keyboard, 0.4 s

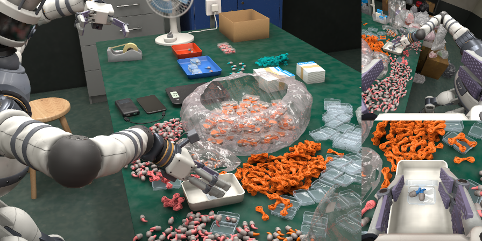R 46 624 945, 75 64 18, 23 0 -97, 61. L -244 327 1312, 27 27 -93, -90 -28 -34, 120. Camera 1410, -3 43 90, 100 7 0

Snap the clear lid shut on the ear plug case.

R> d5 r9 w2 x1
